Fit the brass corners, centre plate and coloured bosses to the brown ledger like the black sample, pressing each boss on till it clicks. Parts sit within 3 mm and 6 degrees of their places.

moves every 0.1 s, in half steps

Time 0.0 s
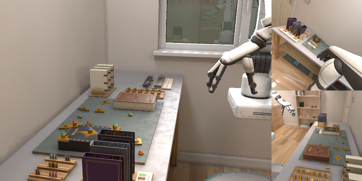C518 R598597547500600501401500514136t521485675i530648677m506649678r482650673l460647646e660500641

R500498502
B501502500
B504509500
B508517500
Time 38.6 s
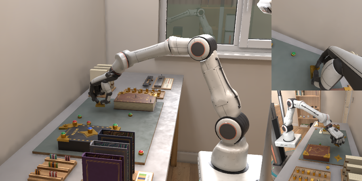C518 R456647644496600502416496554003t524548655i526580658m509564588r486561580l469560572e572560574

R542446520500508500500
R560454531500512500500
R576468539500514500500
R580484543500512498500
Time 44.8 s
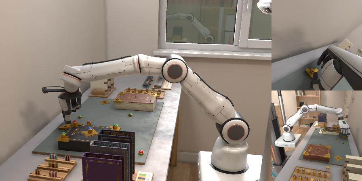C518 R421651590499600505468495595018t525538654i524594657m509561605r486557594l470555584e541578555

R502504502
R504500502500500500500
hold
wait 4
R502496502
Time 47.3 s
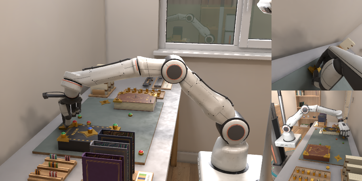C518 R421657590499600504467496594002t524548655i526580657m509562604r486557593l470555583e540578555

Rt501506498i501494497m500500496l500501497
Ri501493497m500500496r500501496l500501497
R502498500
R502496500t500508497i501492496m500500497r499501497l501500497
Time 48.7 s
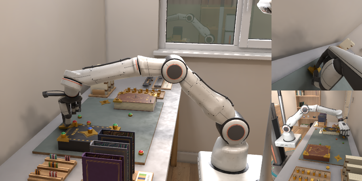C518 R421655590498600504467495594002t524548655i526580658m510563593r486560582l469558575e541578555

R512460506t501512495i502489494m500501497r500501498l500501498
R528454516500502500500t501508496i501493496r499501497
R544456524
R562458535500504500500m500500499
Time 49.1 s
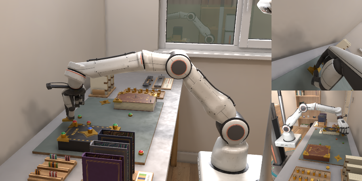C518 R426646594498600504468495595003t524548655i526580658m510564590r485561580l469559573e546573556

R576462543500506500500t501509496i502491495
R590468551500506500500t501511496i502490495
R601472557500506498500t501512495i502489494
R607478561498508498500t501513494i502487493r500501499
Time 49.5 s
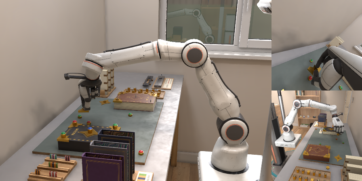C518 R445639604498600504472495596003t524548655i526580658m510564589r485561580l469559573e563561558

R607482561500508498500t502515493i503486492
R609486563500508498500i503485492
R609488563500508498500
R611492563500510498500
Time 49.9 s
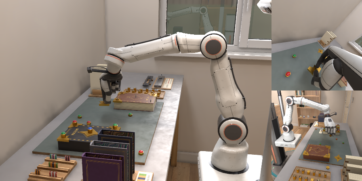C518 R469636618498600504477496597002t524548655i526579658m510564589r485561580l469559573e582554559

R611494561502510498500
R609494561502508498500
R609496563502508496500
R609498563500508496500
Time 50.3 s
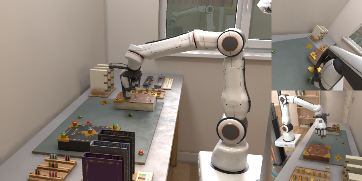C518 R493635631498600504483496599002t524548655i526579658m510564589r485561580l469559573e598551556

R609500563500508498500
R605502561502508498500
R599506557502506498500
R578512545502504498500
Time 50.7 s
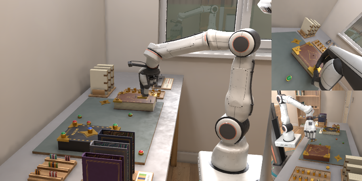C518 R516637644499600503488497599002t524548655i526579658m510564589r485561580l469559573e608551551

R554518531502504498500
R526518516
R508514506
R500508500t502514494i503487493
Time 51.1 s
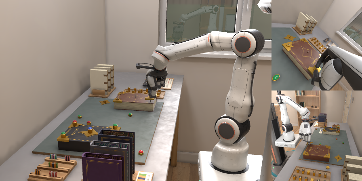C518 R524640649499600504490496599002t524548655i526579658m510564589r485561580l469559573e609551549

R498502498t501510496i502491495m500500499l500501499
Rt501508497i501493496
hold
hold
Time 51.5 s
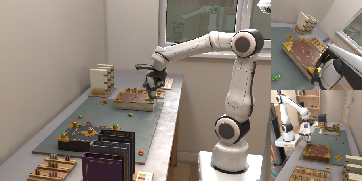C518 R524641649499600504490496599002t524548656i526580658m510564588r485561579l468560572e609551549

Rt501508496
hold
R500500500
hold
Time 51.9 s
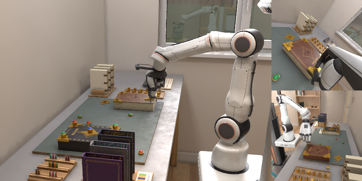C518 R524641649499600504490496599002t524548655i526580658m510564588r485561579l468560572e609551549

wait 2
R500500498
hold
R500502498500498500500
R500504500
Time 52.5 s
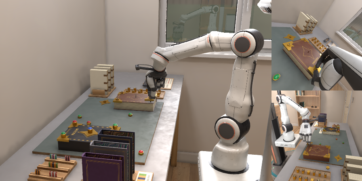C518 R524641648499600504489496599002t524548655i526580658m510564588r485561579l468560572e609551549

R500504500
R500506500
R502508500
R502508500
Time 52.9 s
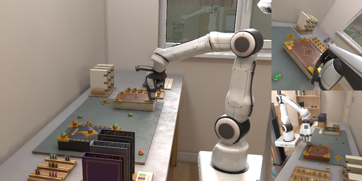C518 R524643648500600504489496599002t524548655i526580658m510564588r485561579l468560572e609551550

R500510498
R500510498
R500510500
R500510500
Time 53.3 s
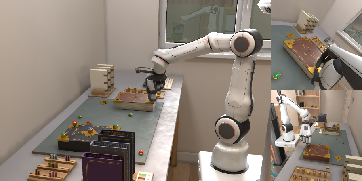C518 R524645648499600504489496599002t524548655i526580658m510564588r485561579l468560572e608551550

R500510500
R500506500
hold
Rt501509496i502491495l501499501
Rt501511495i502490494
Rt501509496i502491495
Rt500503498i500497498l500501500
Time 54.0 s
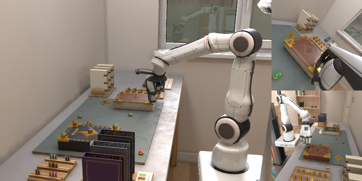C518 R524646648499600504489496599003t524547655i526580658m510564588r485561579l468560572e608551550

R500498500t500499500i500501500
hold
Rt500498500i500503500
Rt500496500i499506500m500499503r500499502l500499502
Rt500497500i499506500m500498509r500497505l501497506
Rt500500499i499504499m499498512r500497510l502495506
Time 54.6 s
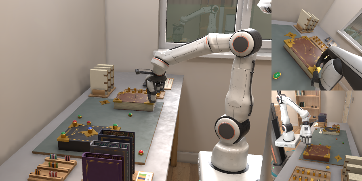C518 R523646648499600504489496599008t524544655i525585658m510562592r486560582l468559574e608551550

R502496500t500501500i500502499m499499510r500499506l501499505
R502486500t500496500i499507499m499500507r500499504l501500502
R496474502t500494500i499507500m500500503r500500503l501500502
R474468512500494500500m500501503l501500502
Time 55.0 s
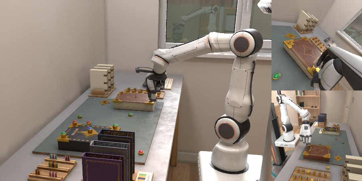C518 R523643649499600504489496599014t524542655i524592657m509561603r486558589l469556580e608551550

R446470525500486500500i500502500r500500503l501500502
R420480539500480500500r500500503l500500502
R402492547500476500500m500500501l500500502
R394500551502472502500r500499502l500500502
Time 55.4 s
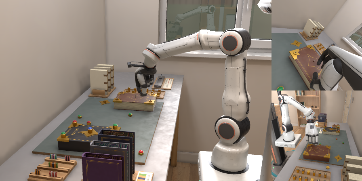C518 R507639656500600503475497597018t524539655i524594657m509562605r486558593l469556582e598551559

R394502551502470502500
R394502551502468502500l501499501
R396506551502470504500l501499501
R396512553502470506500
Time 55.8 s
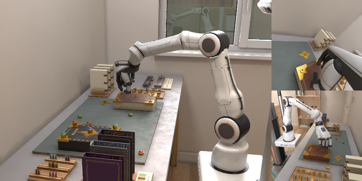C518 R484640667500600503454497589018t524539655i524594657m509562605r486557594l469556584e581556573

R398518551502470506500
R404526547502474504500
R418534539502478504500
R444540527502482506500
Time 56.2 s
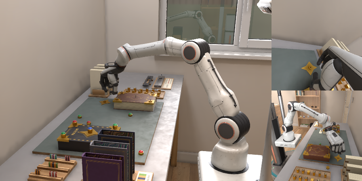C518 R463646678499600503437498577018t524539655i524594657m509562605r486557594l470555584e566567587

R470538516502488506500
R490526506
R498516500
hold
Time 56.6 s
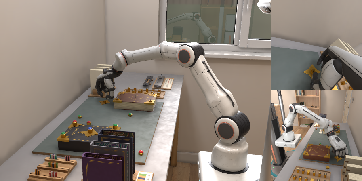C518 R458653680497600503433496574018t524539655i524594657m509562605r486557594l470555584e563570590

hold
hold
hold
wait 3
R504498498
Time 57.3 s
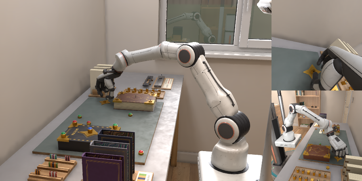C518 R458653680497600503433495574018t524539655i524594657m509562605r486557594l470555584e563570590

hold
R502496498
hold
hold
R502500498i500499500
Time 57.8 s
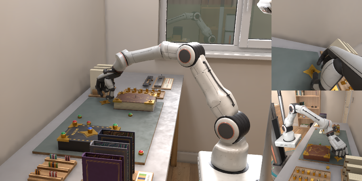C518 R458653680497600503433495574018t524539655i524594657m509562605r486557594l470555584e563570590

R502510498t500505500i500495500
R502520496
R502522496i500495500
R500516498t500502500i501494500
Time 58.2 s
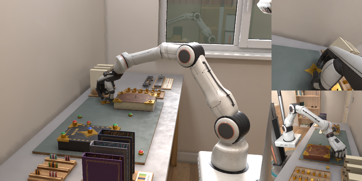C518 R458657679497600503433496574011t524543655i525590657m509562605r486557594l470555584e563570590

R502510500i501494500
Rt500502500i501494499
R502498498t500503500i501494499
Rt500504500i500495500
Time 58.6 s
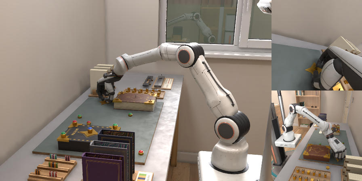C518 R459658679497600503433496574005t524546655i526583657m509562605r486557594l470555584e562571590

Rt500504500i500495500
Rt500504500i500495500
Rt500501499i500498499
Rt501506497i502493496m500500497r500501497l501501498
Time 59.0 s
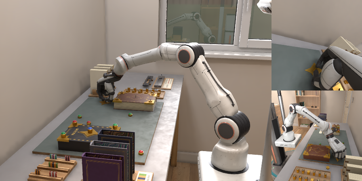C518 R458658679497600503433495574002t524548655i526580658m509562605r486557594l470555584e562571590

Rt501511494i502488493m500500495r500500496l501501496
Rt502513494i503487492r500500496
Rt502515494i503486492m500500495r500500496l501501496
Rm500500496r500500496l501501497
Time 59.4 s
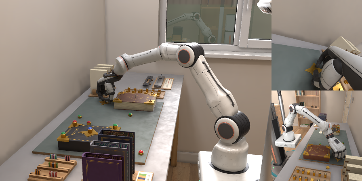C518 R458658679497600503433496574001t525548655i527580657m509562598r486557588l470557579e562571590

Rm500500496r500501496l501501497
Ri501485492m500500496r500501496l500501497
R502496500m500500496r500501496l500501497
R502494500m500500496r500501496l500501497
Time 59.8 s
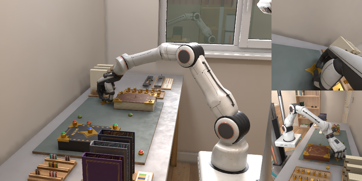C518 R459658679497600503433496574001t525548655i526580658m509562593r486558584l470558575e562571590

Rm500501496r500501496l500501497
hold
Rm500502498r499502498
hold
R502496498
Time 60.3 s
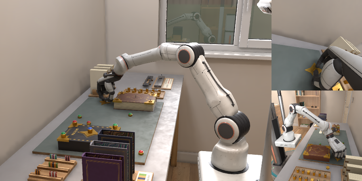C518 R459658680497600503433496574002t525548655i526580658m509564589r486560580l469559573e562571590

R502490498
R500482498
R502468498500506500500
R504456498500512500500
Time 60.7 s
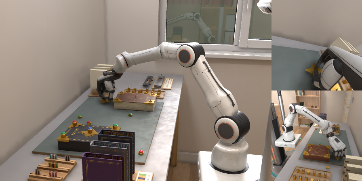C518 R459655679497600503434496575002t525548656i526580658m509564589r486560580l469559573e563570589

R504440496500518500500
R508430494500526500500
R516420492500534498500
R526412492500538498500
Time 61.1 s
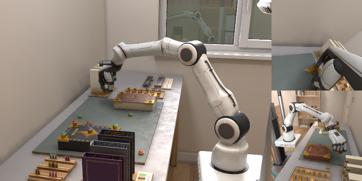C518 R460640679497600504450495586002t525548656i526580658m509564589r486560580l469559573e564568586

R538408486500544498500
R554410483500550498500
R570422479500552498500
R584438475498552498500
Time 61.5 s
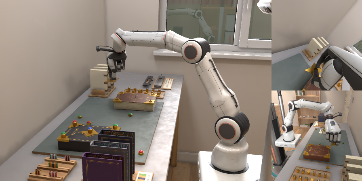C518 R472622676497600505484495599002t525548656i526580658m509564589r486560580l469559573e567563580

R594460473498552496500
R600478471498552496500
R600504471498552496500
R594532473496552496500
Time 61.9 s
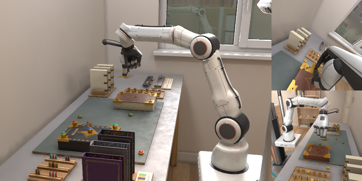C518 R492617670498600505523495597002t525548656i526580658m509564589r486560580l469559573e575558574

R568570481496552494500
R542596488498548494500
R522594492498538494500
R510572496498526496500
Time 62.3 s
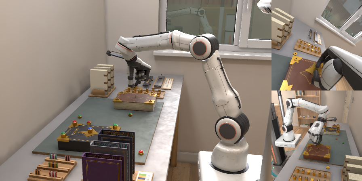C518 R503634667501600505555496584002t525548656i526580658m509564589r486560580l469559573e573559575

R504544498498514498500
R502522498
R502506500
R502500500
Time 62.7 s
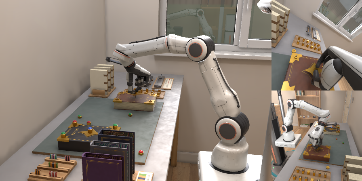C518 R503640667502600504560496580002t525548656i526580658m509564589r486560580l469559573e570561577

hold
R502498498
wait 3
R504498500
R506500500
hold
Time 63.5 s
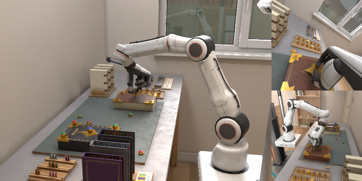C518 R504641667502600504560496580002t525548656i526580658m509564589r486560580l469559573e570561577

R502502498
R502504498
R502508498
R502508500
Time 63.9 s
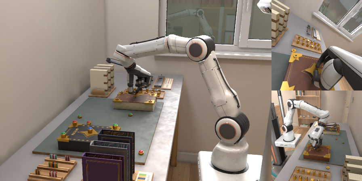C518 R504642667502600504560496580002t525548656i526580658m509564589r486560580l469559573e570561577

R502508500
R502508500
R502510498
R502510498
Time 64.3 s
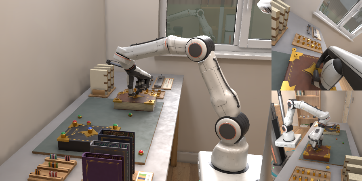C518 R504644667502600504560496580003t525548656i526580658m509564589r486560580l469559573e570561577

R502508500t501515492r500501499
R502504500
hold
hold
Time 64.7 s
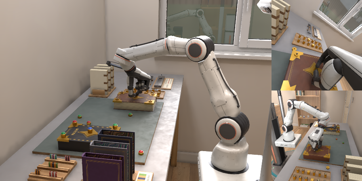C518 R504646667502600504560496580003t524548655i526580658m509564589r486561580l469559573e570561577

Rt501513494i503488493
Rt500505498i501495498
R500496498t500499500i500501500
hold
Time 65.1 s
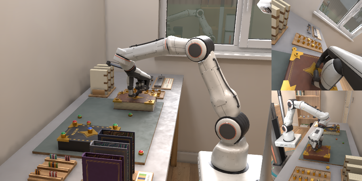C518 R504645667502600504560496580003t524548655i526580658m509564589r486561580l469559573e570561577

R502498500t500497500i499502500
Rt500496500i499506500m500499503r500499502l500499502
Rt500498499i499506499m500499508r500499505l501497504
Rt500501499m500499508r500498505l501497508
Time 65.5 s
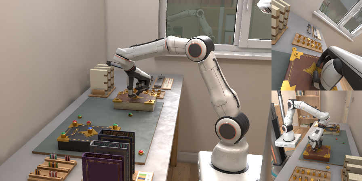C518 R504646667502600504560496580008t524545655i525586657m509563595r486559583l469557576e570561577

Rt500503499i500500499m500500509r500498509l500499505
R500488498t500497500i499504500m500502505r500498507l500499503
R502474498t500493500i499507499m500500503r500499507l501500502
R502466472500496500500m500500503r500500503l501500502
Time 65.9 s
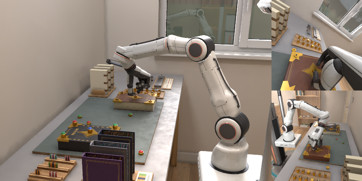C518 R504642667502600504559496580015t524542654i524592656m509563601r486557592l469556581e570561577

R505468438500490500500r500500502l501500502
R505478402500482500500t500498500i500501500m500500502r500500501l500500503
R505488382500476500500m500499502
R507494374500474500500l500500502
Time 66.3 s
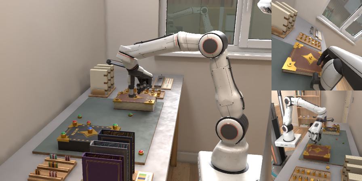C518 R505638645502600505547495588018t524538654i524594656m509562604r486557594l469556584e581555566

R507496372498472500500
R507498370498472498500
R505500372498470498500
R505502370496468500500
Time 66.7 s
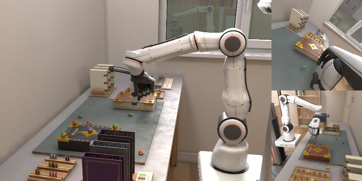C518 R506638617501600506526494596018t524538654i524594656m509562605r486557594l469556584e597551555

R507502372496468500500
R507502372496468500500
R505502370496468500500
R505504372496468498500
